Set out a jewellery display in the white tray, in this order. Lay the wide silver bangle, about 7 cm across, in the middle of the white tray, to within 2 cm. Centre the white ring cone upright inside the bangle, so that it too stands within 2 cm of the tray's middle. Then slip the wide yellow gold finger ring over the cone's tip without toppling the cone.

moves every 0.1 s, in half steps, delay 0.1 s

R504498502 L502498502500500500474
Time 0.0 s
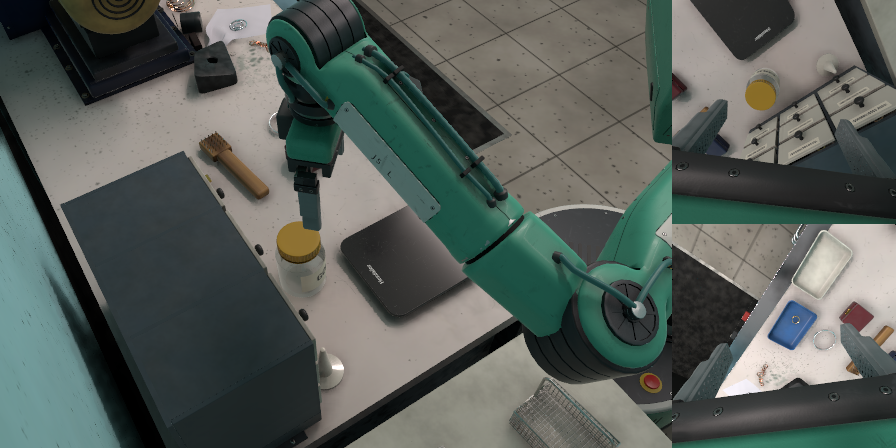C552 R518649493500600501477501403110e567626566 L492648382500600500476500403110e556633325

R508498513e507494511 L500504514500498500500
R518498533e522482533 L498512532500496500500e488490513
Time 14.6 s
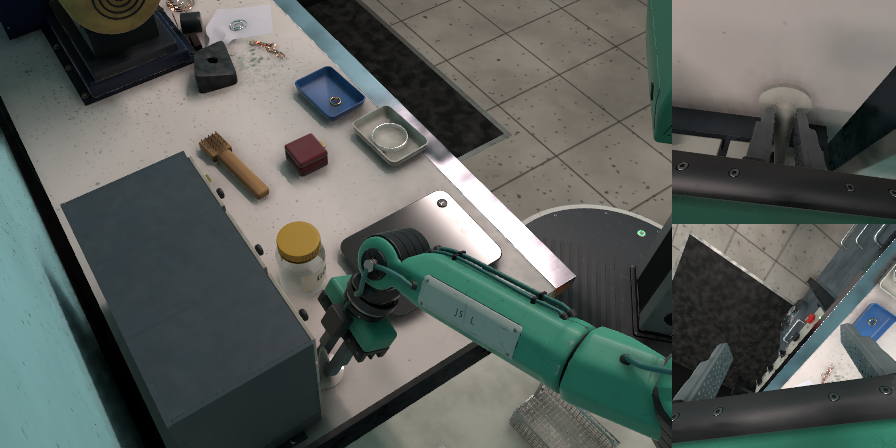C552 R542648542500600501477501403110e606618605 L489714355457587476548500412019e582643307

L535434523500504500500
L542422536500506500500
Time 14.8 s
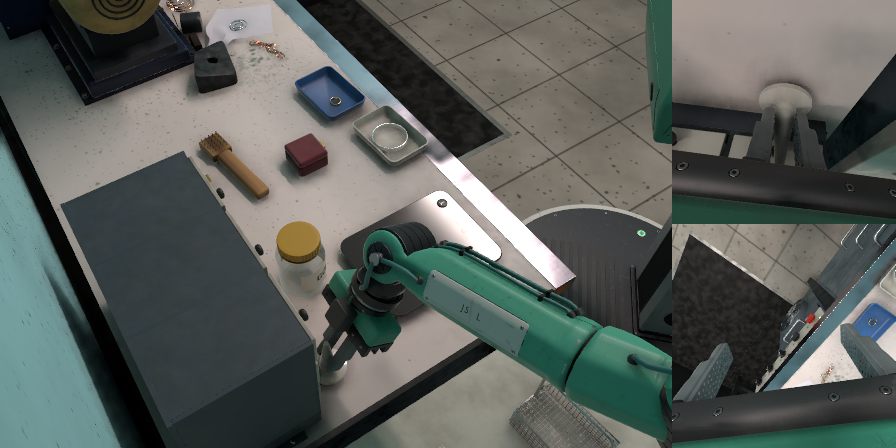C552 R542648542500600501477501403110e606618605 L492709356455586477546500411020e584642306

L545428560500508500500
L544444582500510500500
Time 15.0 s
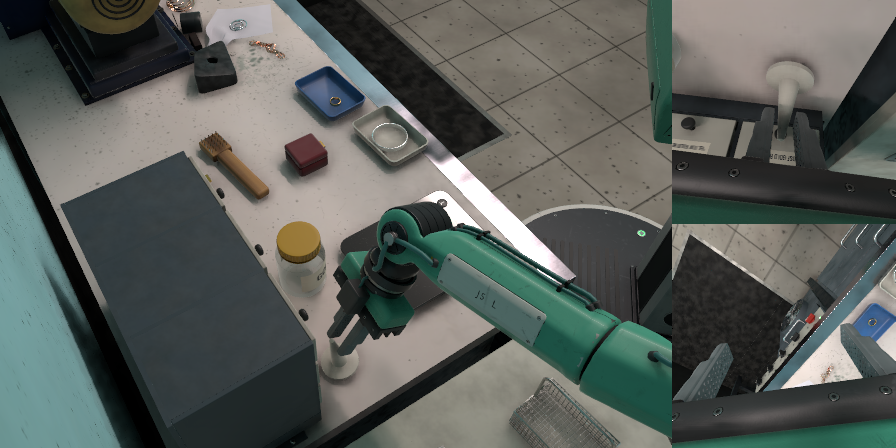C552 R542648542500600501477501403110e606618605 L497701360455586478544501410020e585641305

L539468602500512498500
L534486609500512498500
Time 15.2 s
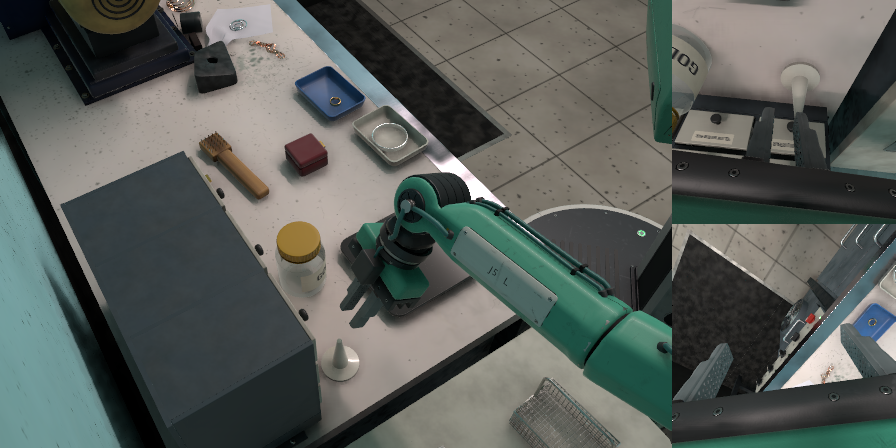C552 R542648542500600501477501403110e606618605 L501696370454586480541501409014e581642307

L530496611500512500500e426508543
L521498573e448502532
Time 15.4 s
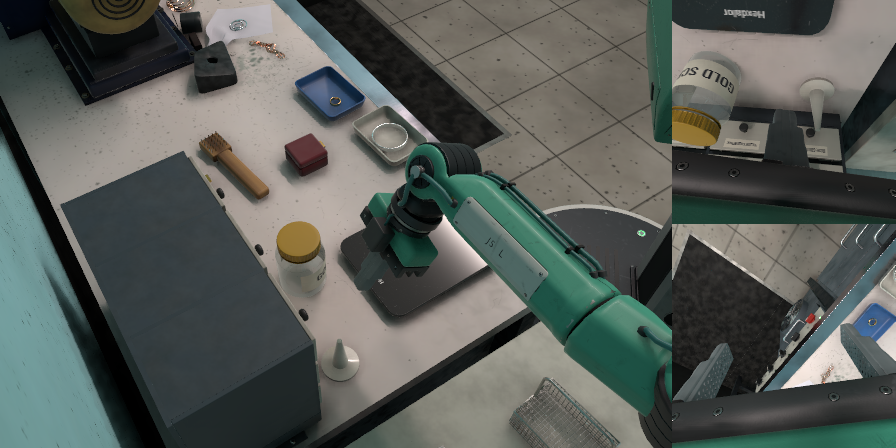C552 R542648542500600501477501403110e606618605 L504695381454587482537500407000e574643311

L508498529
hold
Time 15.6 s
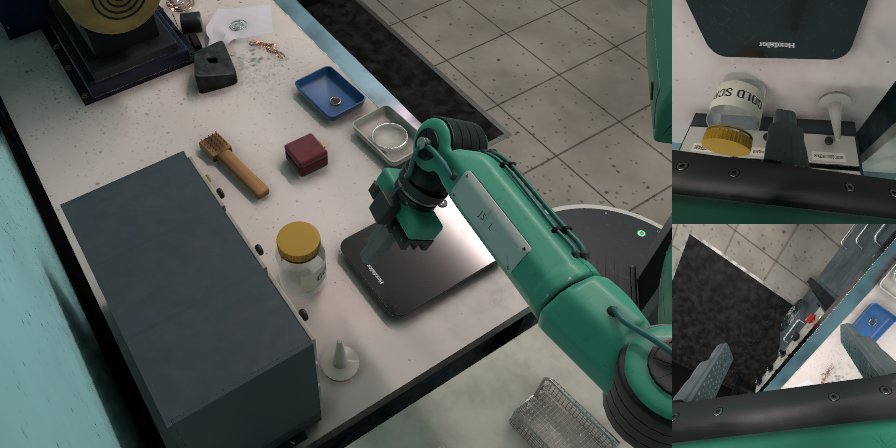C552 R541648542500600501477501403110e606618605 L506695388453586482535500406000e571642313

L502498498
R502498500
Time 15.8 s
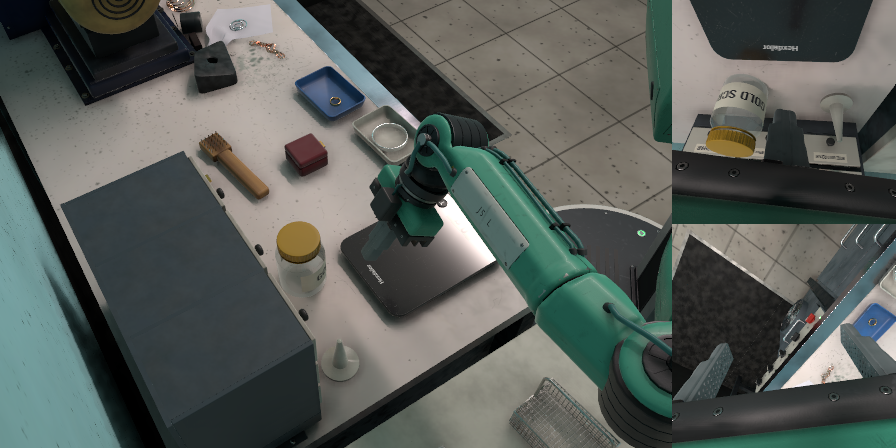C552 R542648542500600501477501403110e606618605 L506695388453587483535500406000e571642313

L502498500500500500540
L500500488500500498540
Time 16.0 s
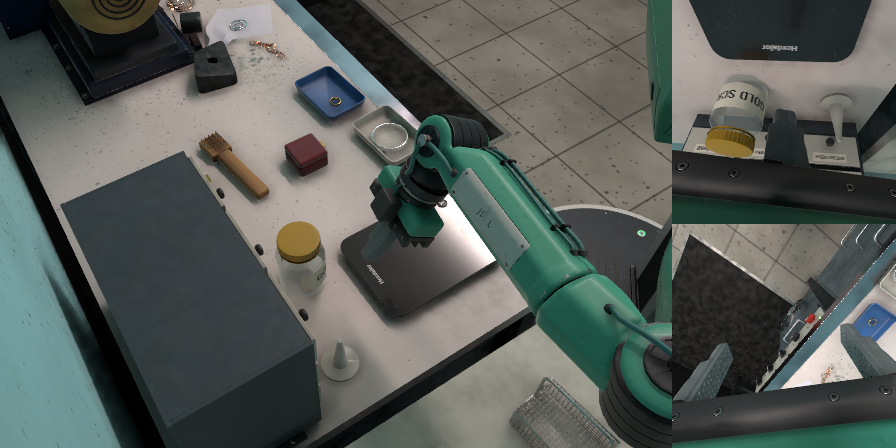C552 R542648542500600501477501403110e606618605 L506695388453587483535500406000e572642313

L494500467503500492540
L489502444506500487525
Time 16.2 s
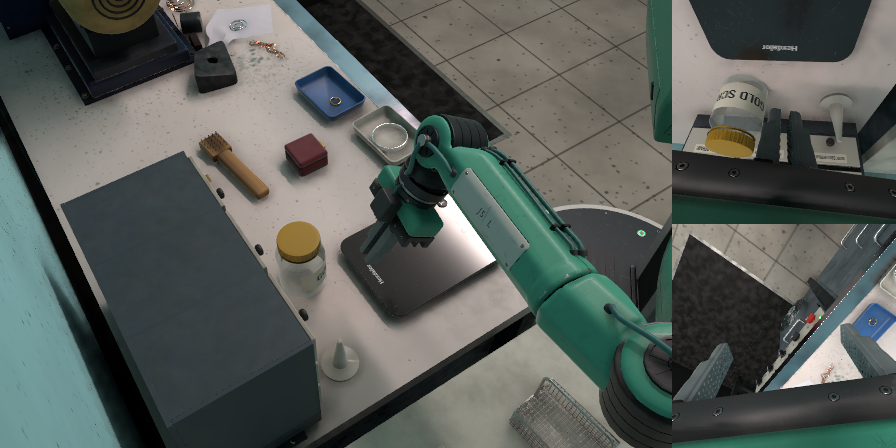C552 R542648542500600501477501403110e606618605 L506696386454587483535500406029e574642311

L484504423506500483500
L483506413507500481500
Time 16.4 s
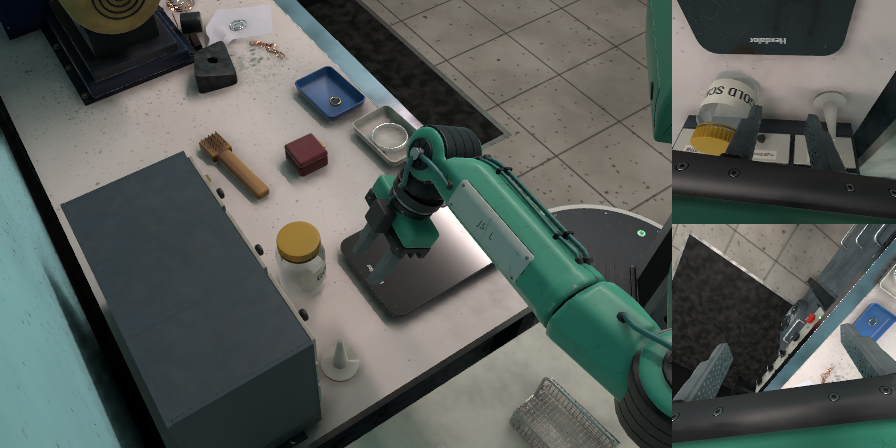C552 R542648542500600501477501403110e606618605 L504696380459590485535500406044e579641309

L483504411507498481500
L486502424506498483500
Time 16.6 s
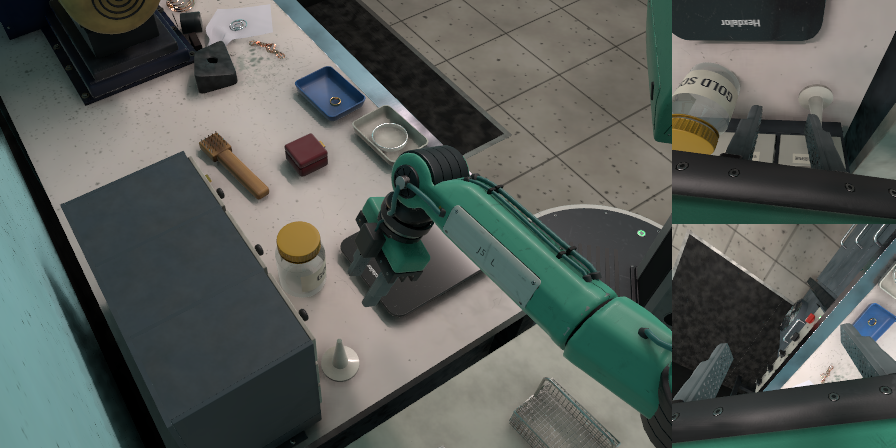C552 R542648542500600501477501403110e606618605 L502697370466593487535500406044e583641306

L488502440506500487500
L493500463503500492500
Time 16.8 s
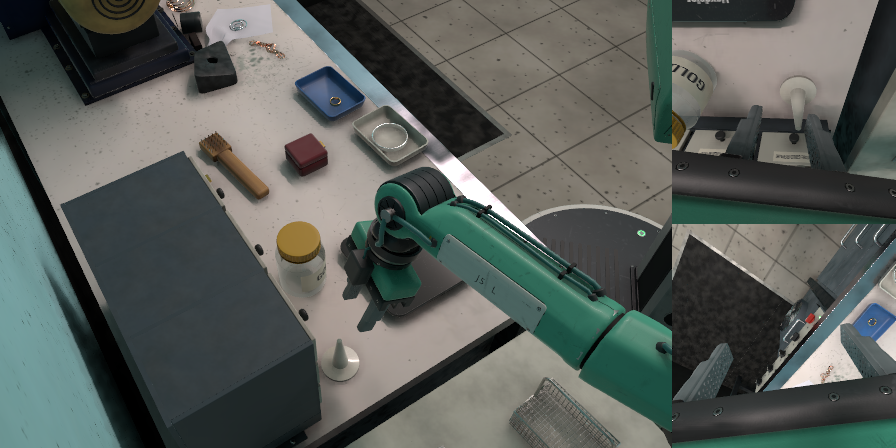C552 R542648542500600501477501403110e606618605 L500697363472595489535500406044e586640305

L498498486501500496500
L502496498
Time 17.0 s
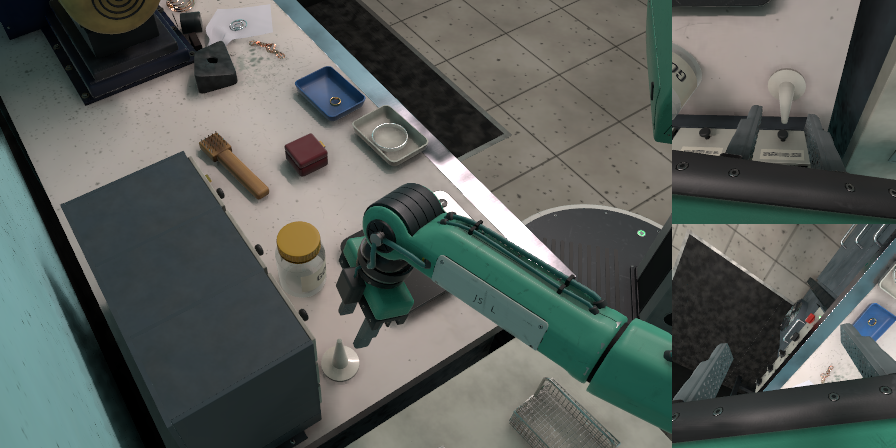C552 R542648542500600501477501403110e606618605 L499698359474596491535500406044e586640305

hold
hold
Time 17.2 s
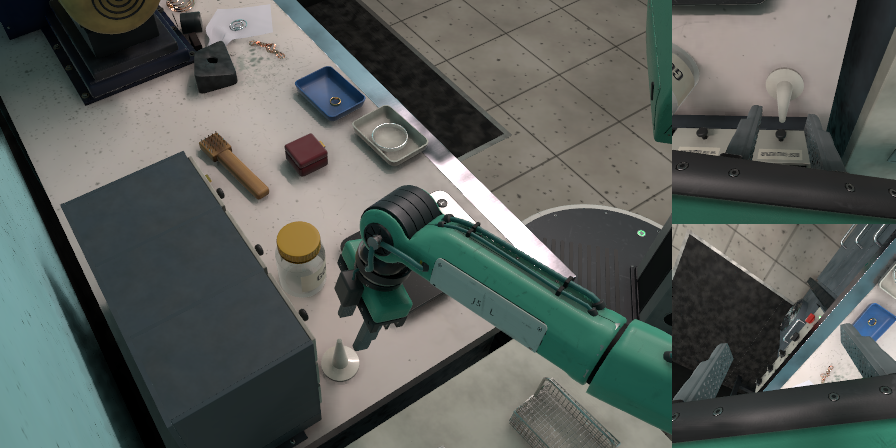C552 R542648542500600501477501403110e606618605 L500697359475596490535500406044e586640305

hold
L494524499
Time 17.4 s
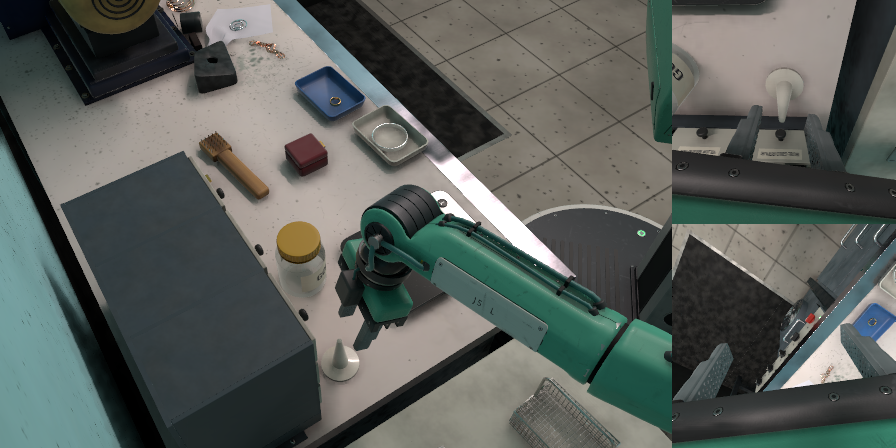C552 R542648542500600501477501403110e606618605 L500697359474596490535500406044e586640305

L486552496
L483568494
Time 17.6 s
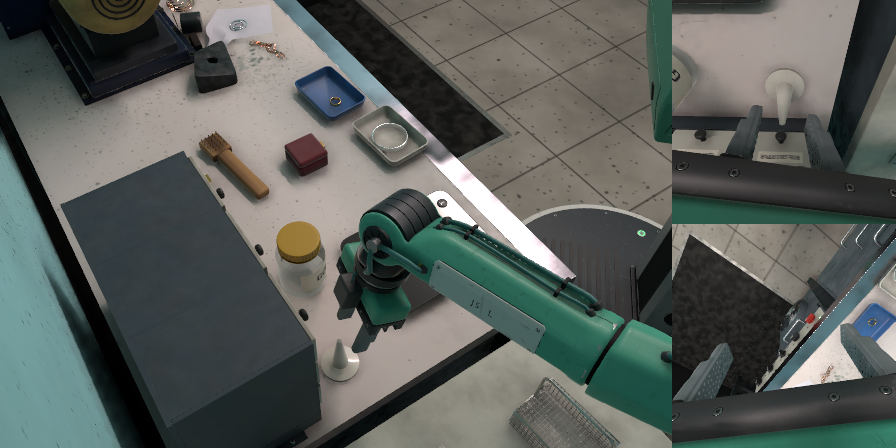C552 R542648542500600501477501403110e606618605 L498703359474596490535500406044e585641306

L483566492
L489552495
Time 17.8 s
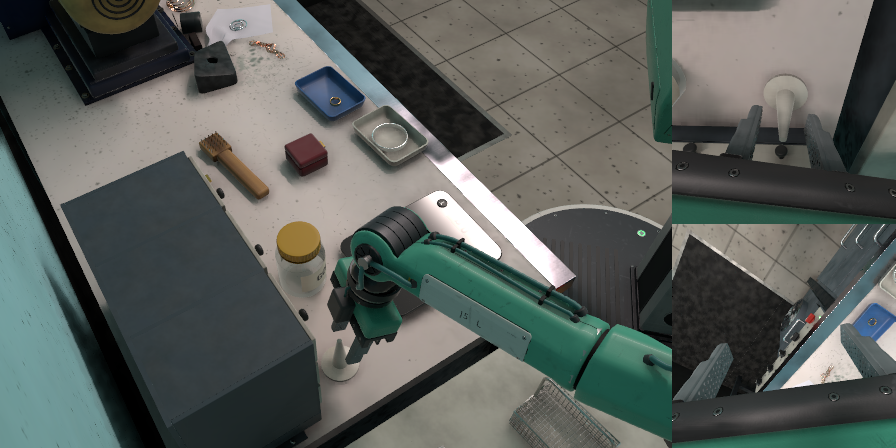C552 R541648542500600501477501403110e606618605 L496710358475596490535500406044e583642307

L494532497
L498512498
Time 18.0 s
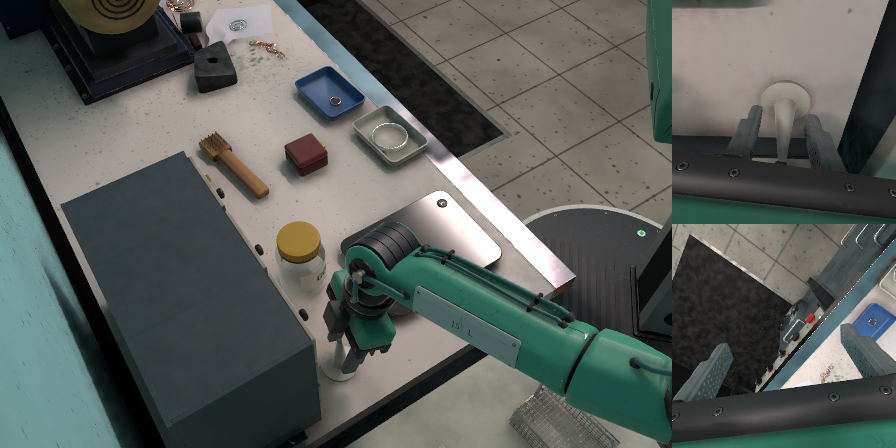C552 R542648542500600501477501403110e606618605 L495714358475596490535500406044e582643307

L502502500
hold
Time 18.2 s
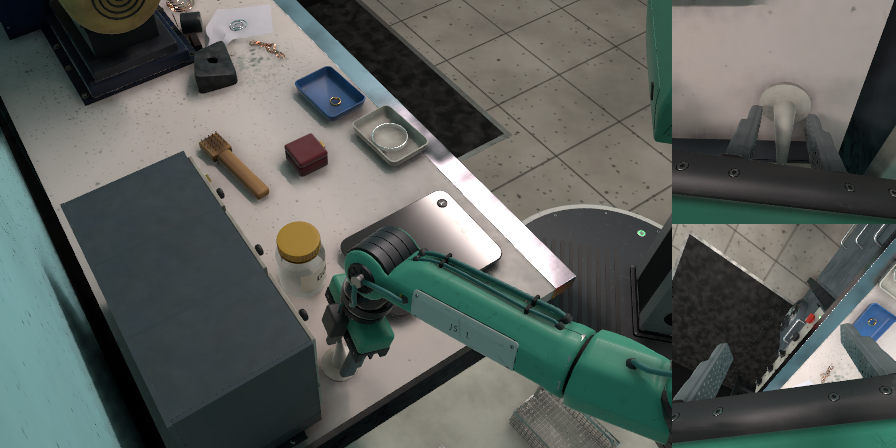C552 R542648542500600501477501403110e606618605 L495715357474596490535500406044e582643307

hold
L502498500500500500460
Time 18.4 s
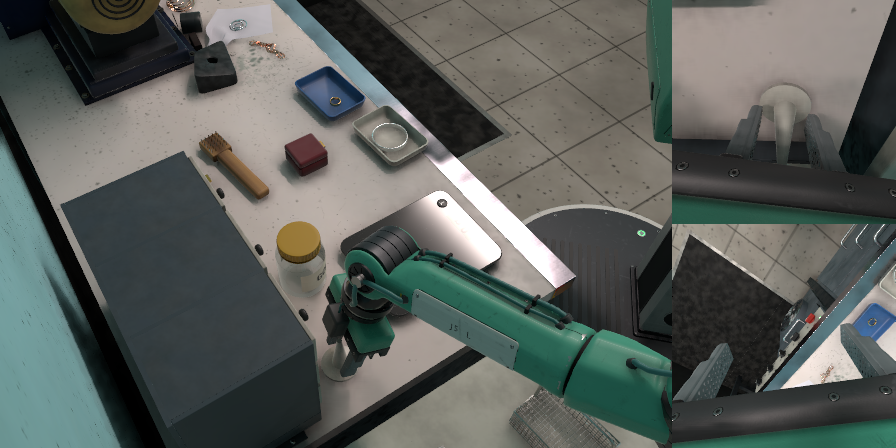C552 R542648542500600501477501403110e606618605 L495715357474596490535500406044e582643307

L502498500500500500460
L502498500500500500469
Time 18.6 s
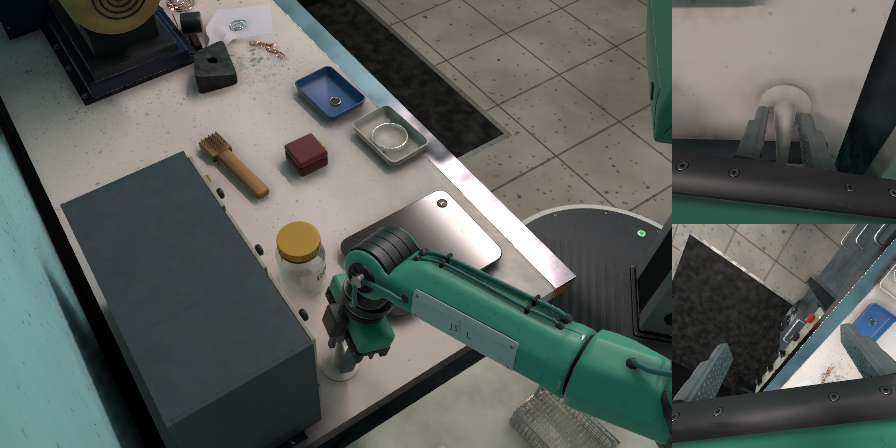C552 R542648542500600501477501403110e606618605 L495715357474596490535500406020e582643307

hold
L502494500
L508476503
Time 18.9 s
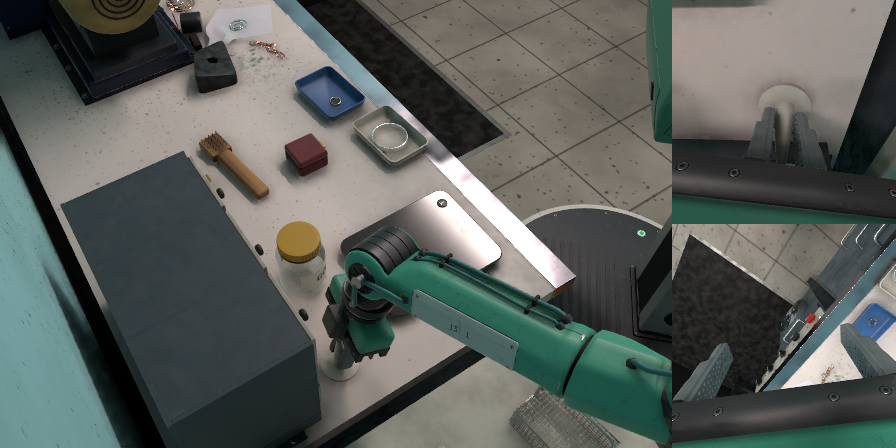C552 R542648542500600501477501403110e606618605 L495715357475596490535500406019e582643307

L513452508
L522428517
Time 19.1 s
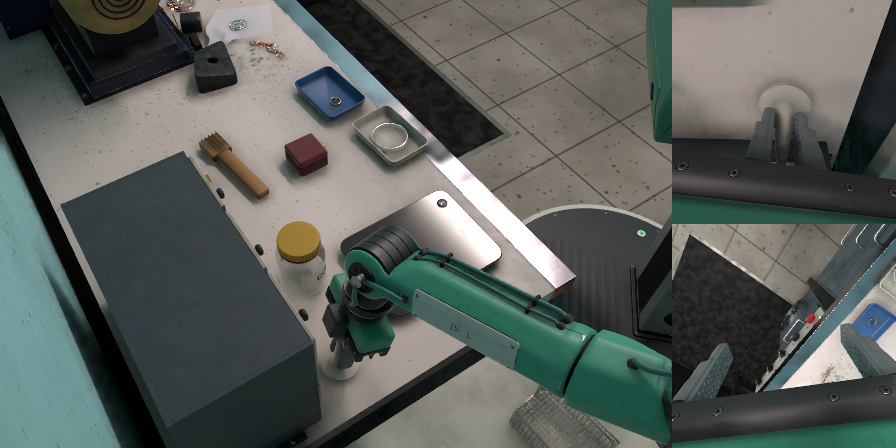C552 R541648542500600501477501403110e606618605 L496712358475596490535500406019e583643307

L526418532e502484496
L531428558500502500500e485486506
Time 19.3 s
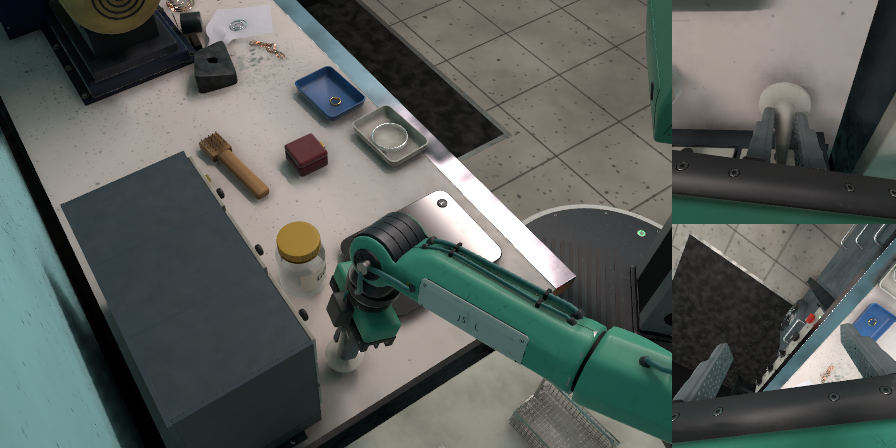C552 R542648542500600501477501403110e606618605 L498704360474596490535500406019e584641306

L530446584e466492514
L527472602500502500500
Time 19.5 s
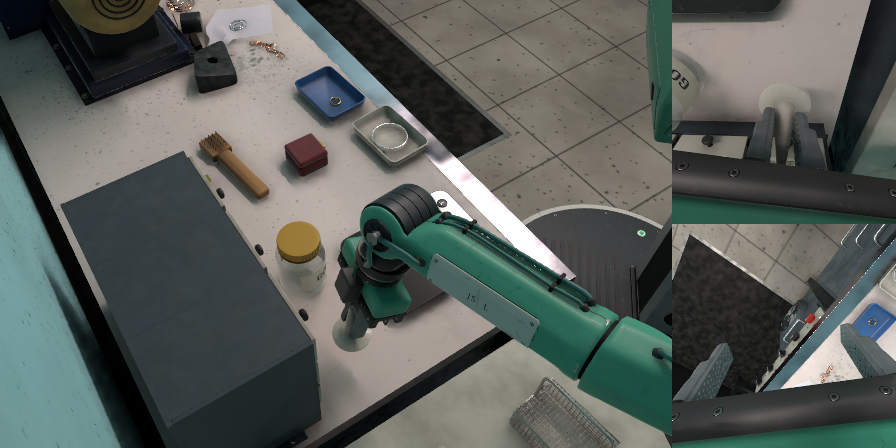C552 R542648542500600501477501403110e606618605 L501697366474596491534500406019e581640307

L524488608
L526498610500502500500
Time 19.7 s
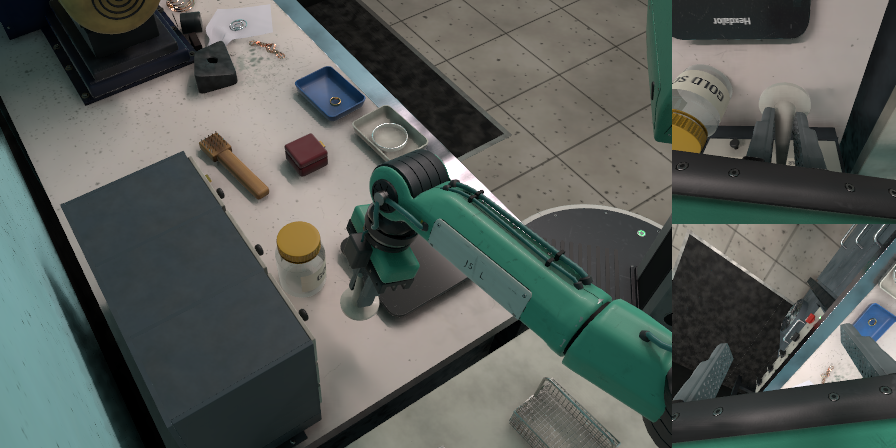C552 R542648542500600501477501403110e606618605 L504695377474596491534500406019e575641311

R504498501 L526498610
L524498610500502500500
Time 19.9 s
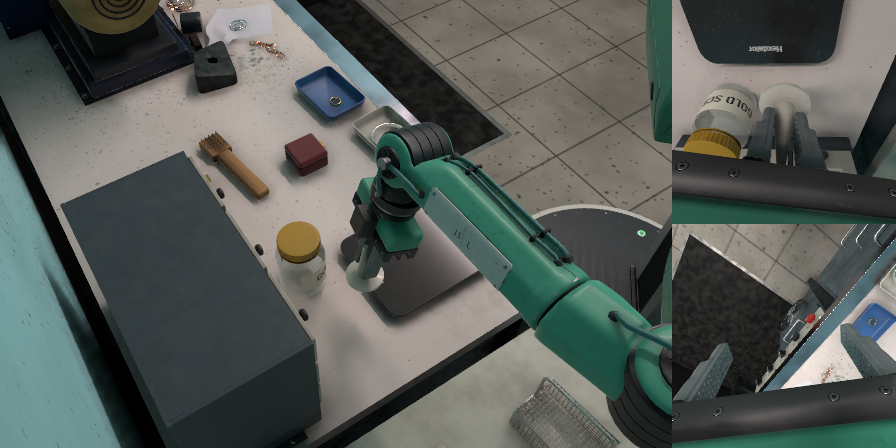C552 R541648542500600501477501403110e606618605 L506695389474596491533500406019e568642316

L524498612500502500500e419506566
L524498610500502500500e420504572
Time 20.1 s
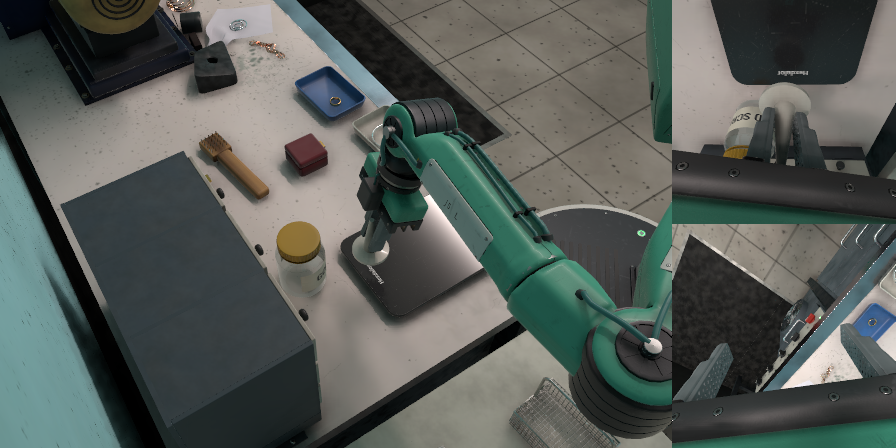C552 R542648542500600501477501403110e606617605 L509695400474596491533500406019e559643322

L524498610e424508575
L524498610502504500500e427510585
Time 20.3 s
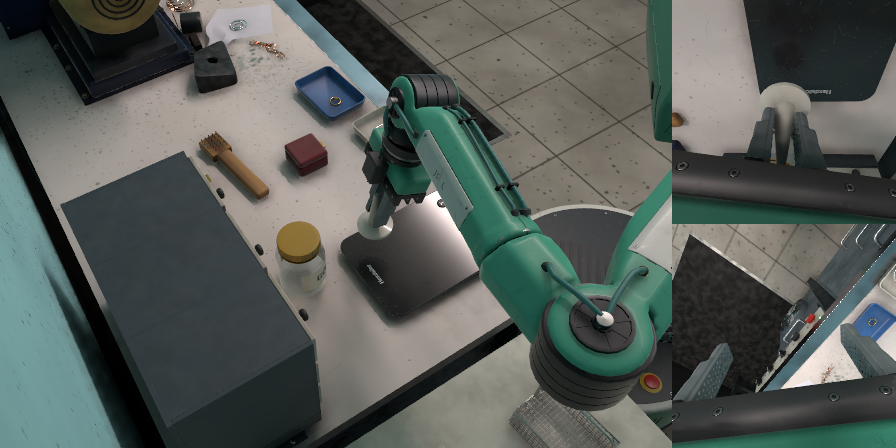C552 R542648542500600501477501403110e606618605 L511695411474596490532499405019e551644330

L524496610e430506590
L526498610e433506598
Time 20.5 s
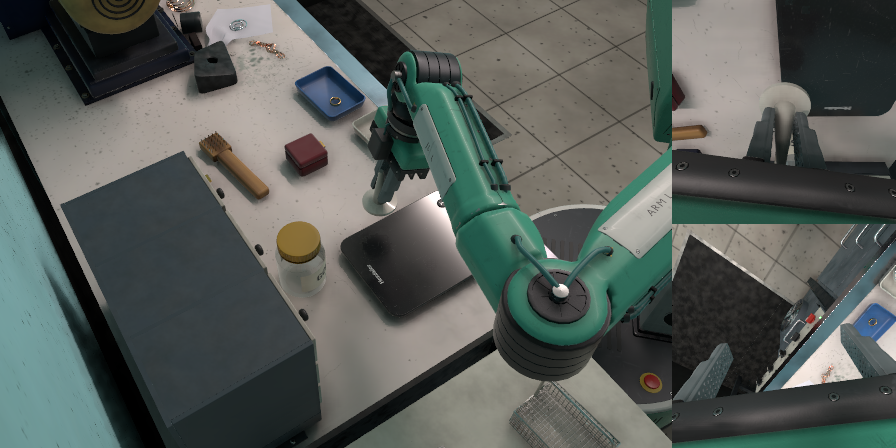C552 R542648542500600501477501403110e606618605 L513695423474596491531500405019e544644339

L524498610500502500500
L524498610
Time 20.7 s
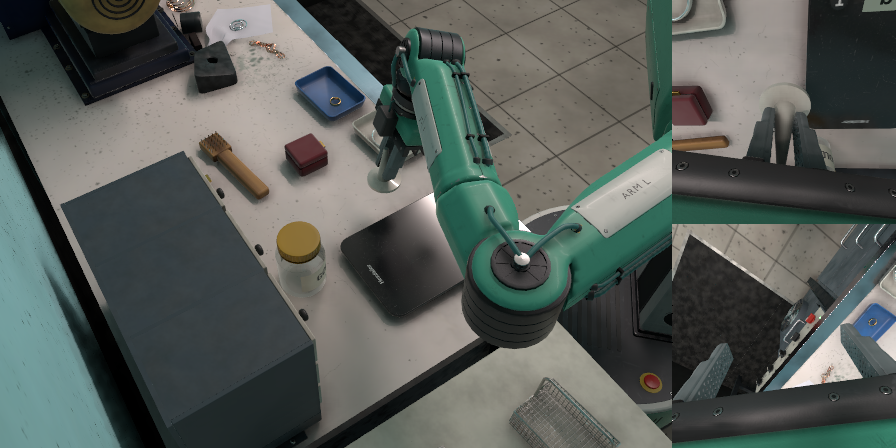C552 R542648542500600501477501403110e606618605 L516695435474596491531500405019e537645350

L524498608500502500500
L524500608e459508612
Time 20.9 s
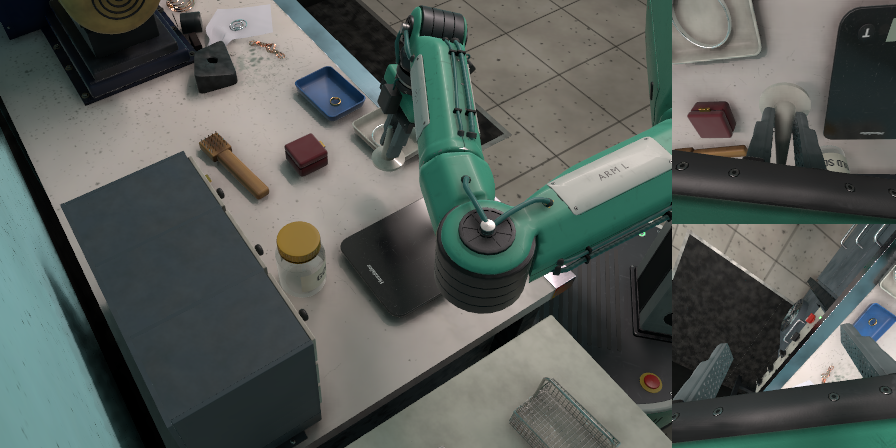C552 R542648542500600501477501403110e606618605 L518695446474596491530499405019e532646361

L521506605502502500500e468506609
L514528593502504500500e478518594
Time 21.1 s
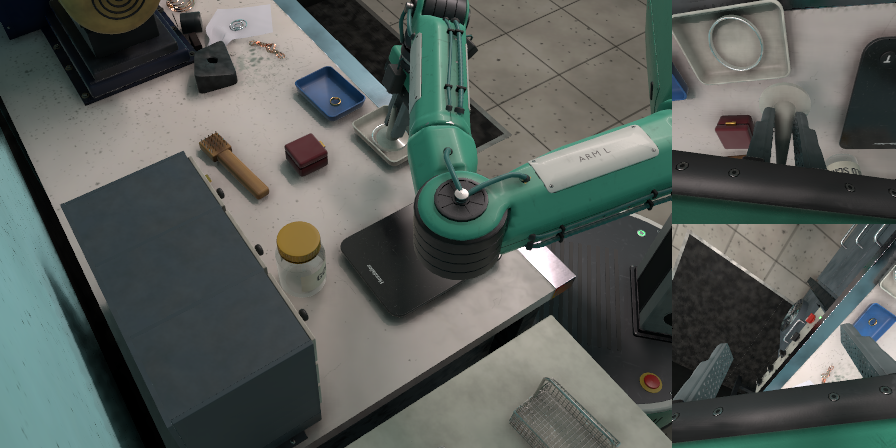C552 R542648542500600501477501403110e607617605 L520695458474596491530499405019e529646372

L505550571e487528569
L495554540
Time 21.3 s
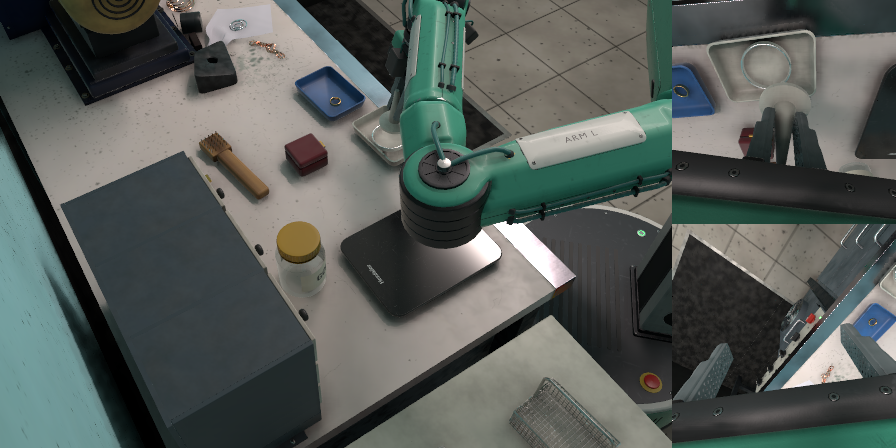C552 R542648542500600501477500403110e606618605 L522699467474596491529499404019e527649380

L492546513
L496528499
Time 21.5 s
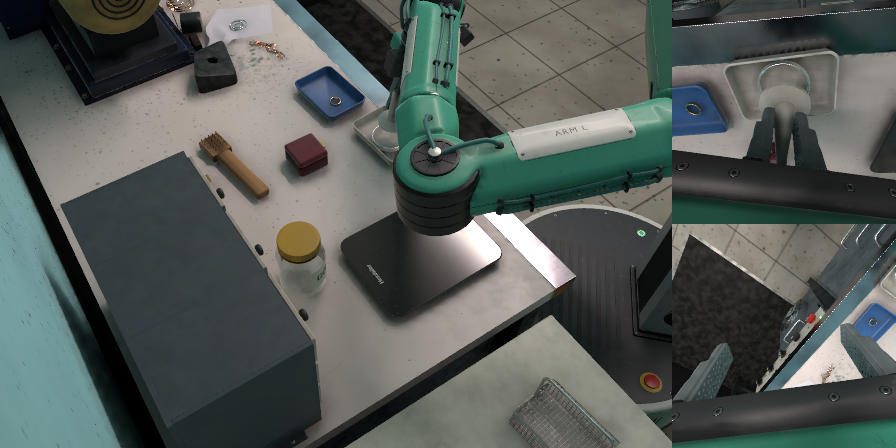C552 R542648542500600501477500403110e606618605 L521705471474596492529499404019e527652382

hold
hold
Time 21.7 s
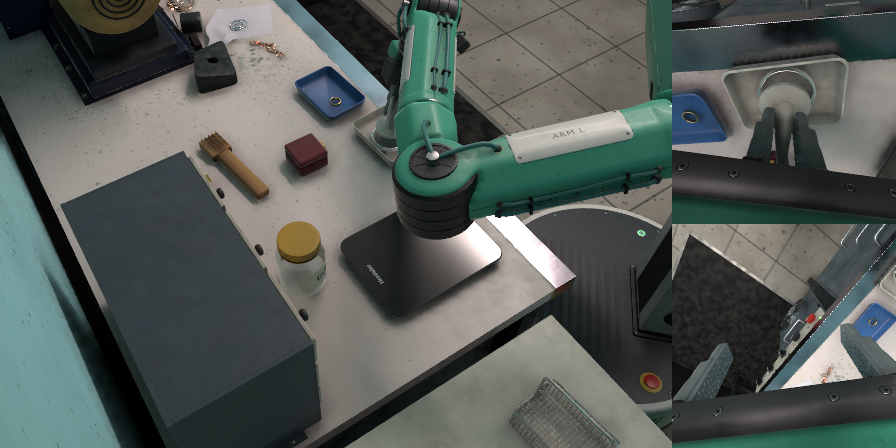C552 R542648542500600501477501403110e607618605 L520708471474596492528500404019e527653382

hold
hold
hold
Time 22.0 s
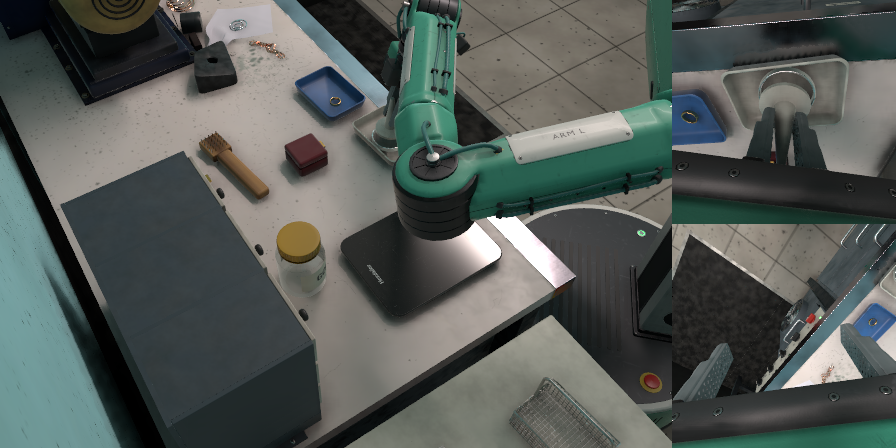C552 R542648542500600501477500403110e607618605 L520708471474596492528500404019e527653382

L501498494
hold
hold
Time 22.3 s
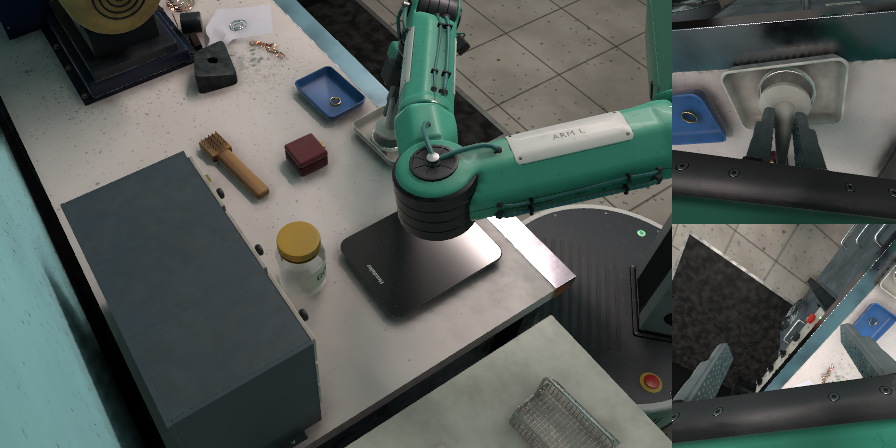C552 R542648542500600501477500403110e607618605 L520708470474596492528500404019e527653381

hold
L502506498
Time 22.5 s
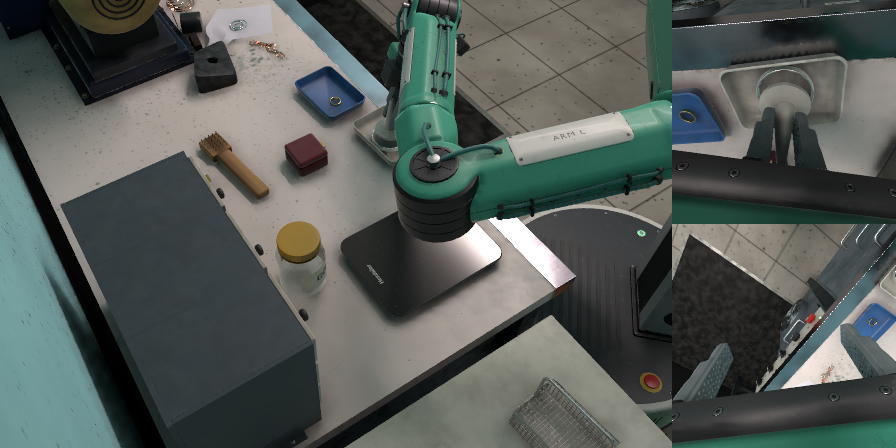C552 R542648542500600501477500403110e606618605 L520708470474596492528500404019e527653381

L500516498
L500522498
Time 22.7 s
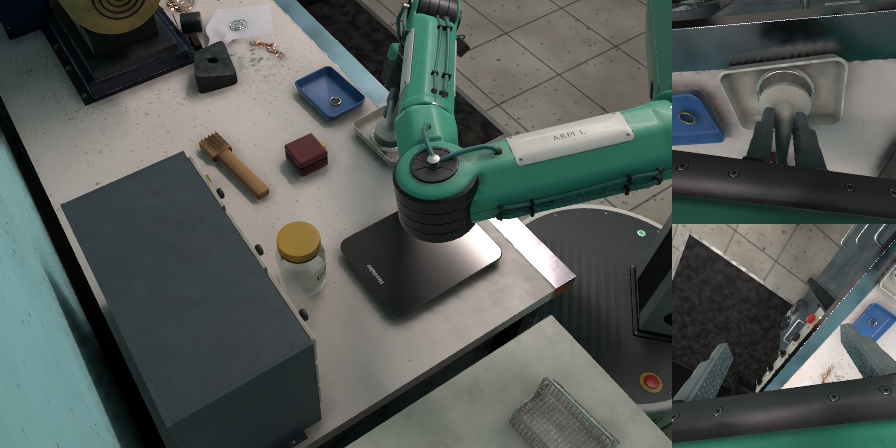C552 R542648542500600501477500403110e606618605 L520709470474596492528500404019e528654381

L500522498
L502518498
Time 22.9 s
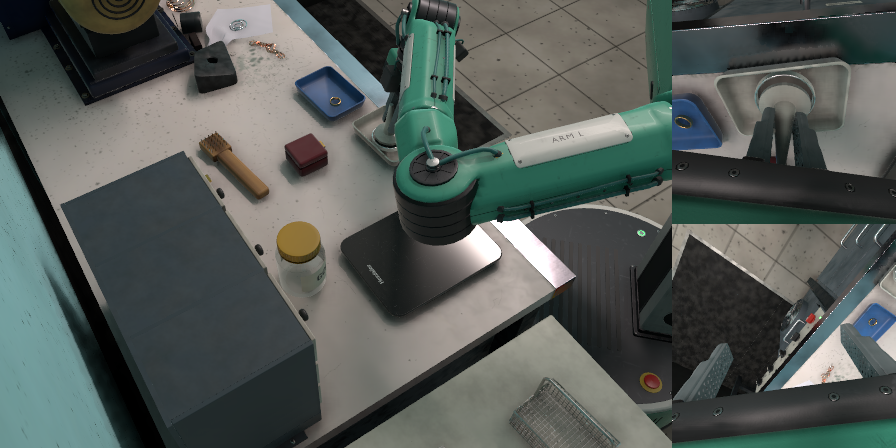C552 R542648542500600501477500403110e606618605 L520712470474596492528500404019e528655381

L502514498
L502506498500500502500
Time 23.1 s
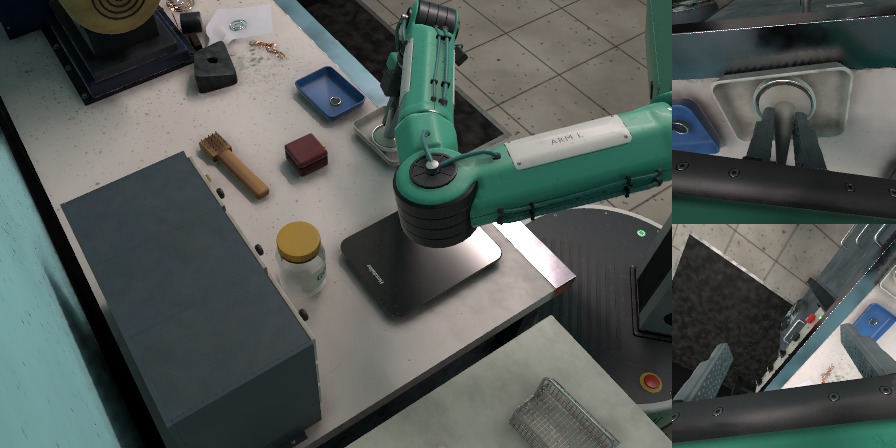C552 R542648542500600501477500403110e606618605 L520714470474596492528500404019e528656381

hold
hold
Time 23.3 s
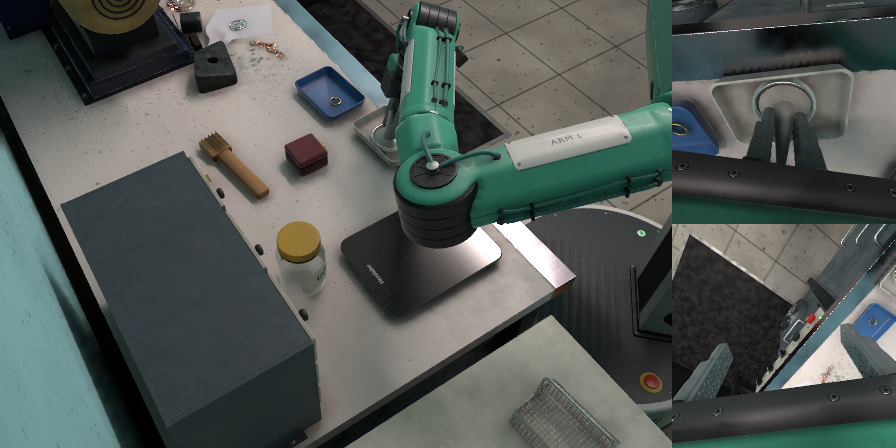C552 R542648542500600501477500403110e606618605 L520714470473596492528500404019e528656382

L502502498500500500519
hold
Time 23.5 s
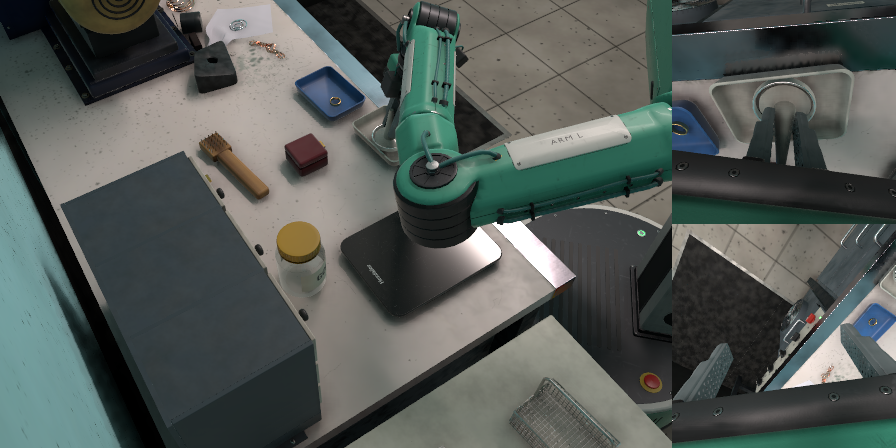C552 R542648542500600501477500403110e606618605 L520714470473596492528500404033e528656382

hold
hold
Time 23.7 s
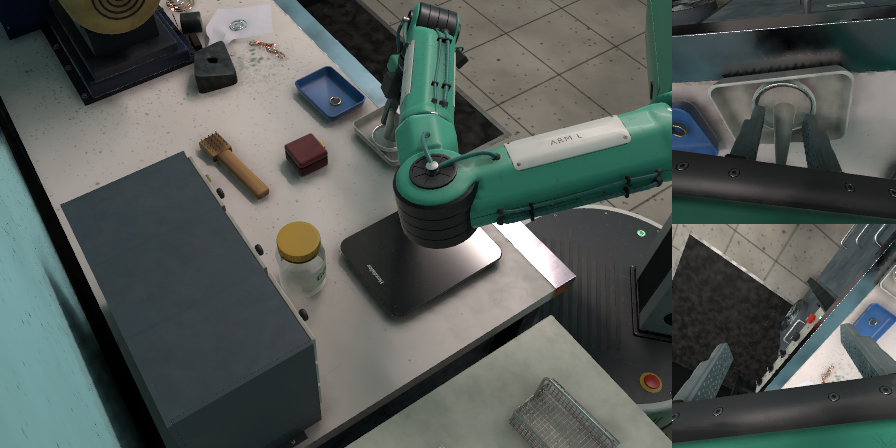C552 R542648542500600501477500403110e606618605 L520714470473596492528500404038e528656382

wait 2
L506476501500500498500
L514454504
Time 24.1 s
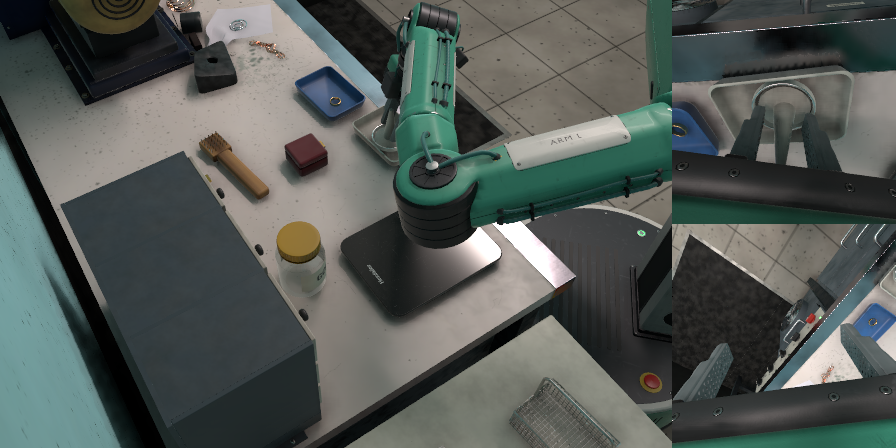C552 R542648542500600501477500403110e607618605 L521713470474596492528500404038e528656382

L519428507502500496500e493466505
L519418507e493460507
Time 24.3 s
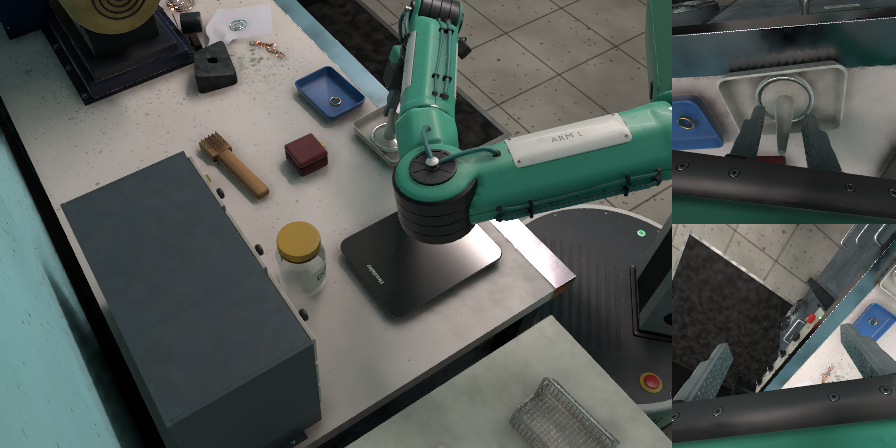C552 R542648542500600501477500403110e606618605 L522706471475596492528500404038e527652382

L493416505503500494500e495458505
L463432509503500490500
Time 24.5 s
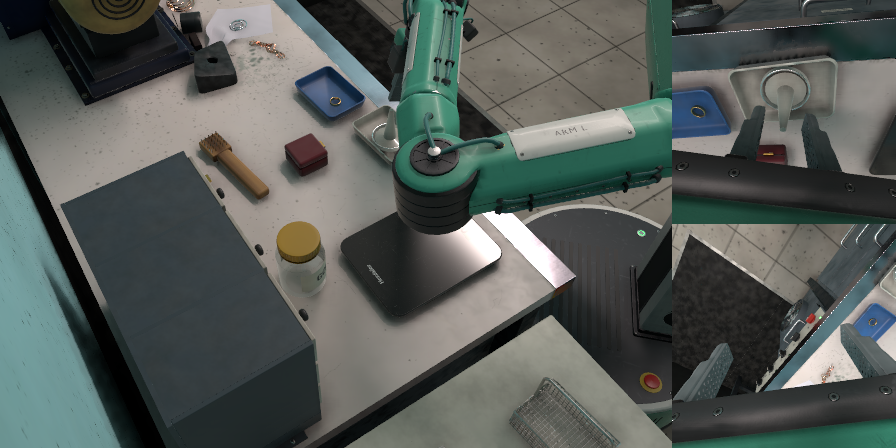C552 R542648542500600501477500403110e607617605 L523697472476597493528500404038e527648383

L432460524504498486500
L420486544504500484500
